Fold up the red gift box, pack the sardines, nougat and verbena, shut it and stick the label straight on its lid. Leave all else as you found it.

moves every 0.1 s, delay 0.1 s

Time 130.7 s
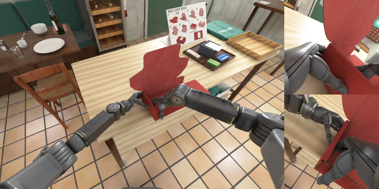C550 R518648343488596476451515586078t514493603i518579607m503590606r489590602l477587586e592589287 L506648363596526504504500400081t513512603i518410604m503410605r489410602l476412586e430614277 E500550

R492503493498495501500i516505498 Lt509469504
R493505492496495500500i516507497 Lt509470504
R494506492495495498500t499500500i517509497
R494508491494496497500i517509496 Lt509471504
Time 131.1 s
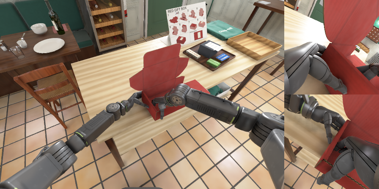C550 R518648343488596475450516585079t514493603i518581607m503590606r489590602l477587586e592589287 L506648363596526504504500400081t512512603i518410604m503410605r489410602l476412586e430614277 E500550

R495508492494496495500i517508496 Lt509472504
R497508493494496494500t499497500i517507496 L507499502
R500506495496497494500i517505497 L505499501t509473505
R504505498498500495500t500497499 L503499499t509474505
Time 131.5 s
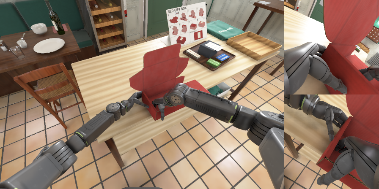C550 R519650342492595470452523585081t513493603i518590604m503590606r489590602l477587586e591589289 L506648364596526504504500400081t512511603i518410604m503410605r489410602l476412586e430614278 E500550

R506504500500501496500t500499499 L501499498t508476504
Ri513497500 Lt508479503i500502501
R501502498500499499500t500499500i509496501 Lt507482503
Ri506495502 Lt506485502i499504502
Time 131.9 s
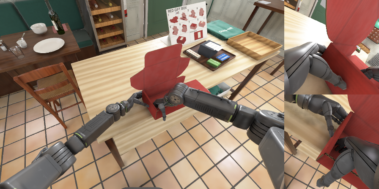C551 R521651342496595470456526586081t513490603i526595602m503590606r489590602l477587586e590588288 L505648363596526505506500400081t514505605i518408603m503409605r489410602l476412586e429615276 E500550

Rt500500501i504494502 Lt506486502i499505502
Ri502493503 Lt506487502
R498501497500498500500i501492503 Lt506488502i499505502
R498498500505499501500i500491503e502498499 L502499500t505489502
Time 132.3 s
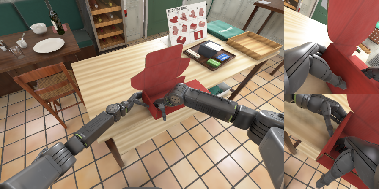C551 R521651342496595470456525586081t513488603i526594602m503590606r489590602l477587586e591588288 L506648363596526506506500400081t514505605i518409604m503410605r489410602l476412586e429615276 E500550

R499494504511500503500t500502501i499493503 L501499500t505490502
R497490507517501505500i499496501 Lt505491502i500505502
R496487507520501507500t501502501i498500500 L500499499t504493502
R494486506523501507500i498503499 Lt502496501i500505502
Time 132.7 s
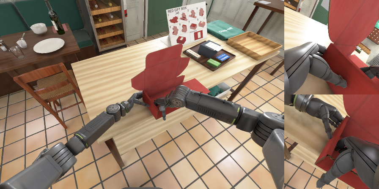C551 R521649344493598481456514589081t512489603i524583606m503590606r489590602l477587586e593588286 L506648363596526507507500400081t516503606i517410604m503410605r489410602l476412586e429615275 E500550

R495487503524501507500i498504499 L499499499t501497500
R495488502524501507500i498504499 Lt499499500
R496489500524501507500i497503499 Lt498500500
R496489500524500507500i496502499 Lt497502499
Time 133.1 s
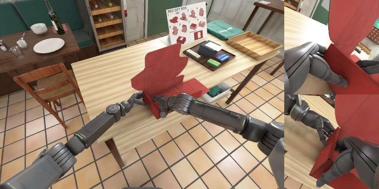C551 R519645346485599507457487589081t513490603i521588605m503590606r489590602l477587586e596592280 L505648363596526507507500400079t517503605i517412605m503410605r489410602l476412586e429615275 E500550

R497490499524500507500 Lt497503499
R497490497524498508500 Lt497504499
R497491495524497508500 L500499498t498505499i501500500
R497491493524495508500 Lt499504499
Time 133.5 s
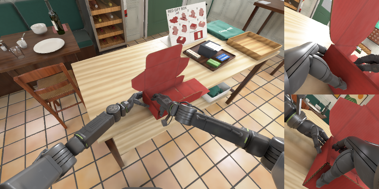C551 R518641347476590535458457580081t513489603i518586605m503590606r489590602l477587586e598600269 L505648363596526507508500400081t513508604i517413605m503410605r489410602l476412586e429615275 E500550

R498492492523494508500 L500499497t499503499i501499500
R498494493517495506500
R499497495t500504501 Li500499500
hold
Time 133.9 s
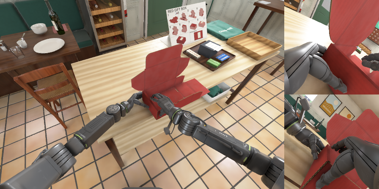C551 R517639346468580550458440568081t513487602i518586605m503590606r489590602l477587586e597606261 L505648363596526507508500400081t513510603i518411604m503410605r489410602l476412586e429615275 E500550

Rt500505502
hold
hold
R499500499500499500500t500506502
R496500499499494499500
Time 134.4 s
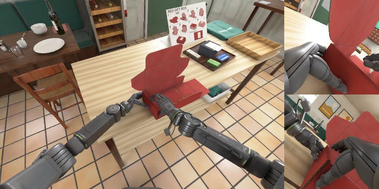C551 R517639346467579552458439567081t513488603i518586605m503590606r489590602l477587586e597607258 L505648363596526507508500400081t513511603i518411604m503410605r489410602l476412586e429615275 E500550

R493501498496489497500
R492502499493488494500t500506502
R494502501490490492500t500507502
R496503503488494490500
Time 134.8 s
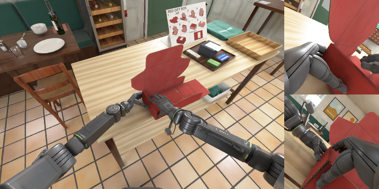C551 R515640345465582546450442565081t512488603i518586605m503590606r489590602l477587586e599603264 L505648363596526507508500400081t513511603i518410604m503410605r489410602l476412586e429615275 E500550

R497504504486497488500 Li500502501
R498505504485499487500t500507502e496461543
R499506504485500487500t500507502
R500507503488500490500
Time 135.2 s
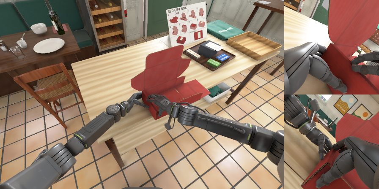C551 R514641346472591532441458569081t513489603i518587605m503593604r489590602l477587586e600592276 L505648363596526507508500400081t513511603i517410604m503410605r489410602l476412586e429615275 E500550

R501507502492500493500m499492502
Rm499487503 Li501504502
Rt498505501m498485504 Li501505502
Rm498482505
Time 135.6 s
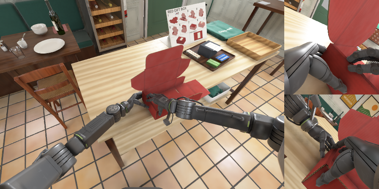C550 R514641347479594525438467572081t514491604i518587605m505600601r489590602l477587586e600585283 L505648363596526507508500400081t513511603i517409603m503410605r489410602l476412586e429615276 E500550

Rm498481506 Li501505502
Rm497479506 Li501505502
Rt497506501m497477506 Li501506502
Rm497475505
Rt497507501m498474505
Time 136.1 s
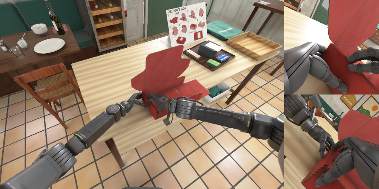C550 R514641347479594526438467571081t514490603i518587605m504599602r489590602l477587586e600585283 L505648363596526507507500400081t513511603i518410604m503410605r489410602l476412586e429615276 E500550

Rm498472505
Rt497508502m498471505
R503505498498501499500m498469505 L498500501i500506502
R506499493502501503500t496508501m498468504 L493500504
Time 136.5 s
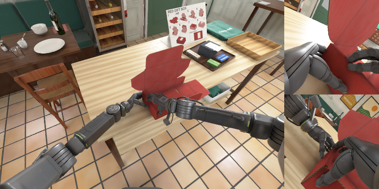C550 R514641347479594526438466571081t514490603i518588605m504598603r489590602l477587586e600585283 L505648363596526507508500400081t513511603i518410604m503410605r489410602l476412586e429615276 E500550

R512490489505502506500t496507501m498467503 L485498504e490497502
R519480486506504506500t496506501m499468502 L477494500e479495499
R525471486505505504500t498502500m501476500 L470488493i500497499
R529462488503507502500t501496500m501508500 L464484486501502501500i500495499
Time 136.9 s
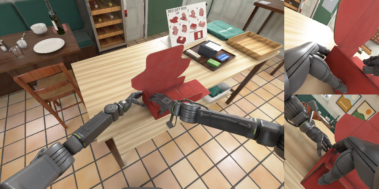C551 R517638344474591531441459570072t510495604i518588605m502571607r489590602l477587586e604587276 L502648364596526507507500400081t513511603i518416606m503410605r489410602l476412586e427614276 E500550

R529462490500507500500t503494499m501519499 L463481481503505504500
R526467492497507498500m501520499 L469480482507511508500
R520476495495505497500m501515498 L479481485511518512500
R513483497493504496500 L488481489515525516500
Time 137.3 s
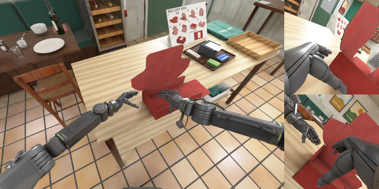C551 R526626341475590535447457574081t512491603i518588605m503581607r489590602l477587586e612581270 L491643359595530504503503400081t513511603i518413605m503410605r489410602l476412586e413610273 E500550

R509489499493503495500 L495482490517529519500
R507491499492502495500 L498482492519531521500
R506492499492501495500 L499482492519532522500e495471528
R505492499492501495500 L500481491519532522500e497470529
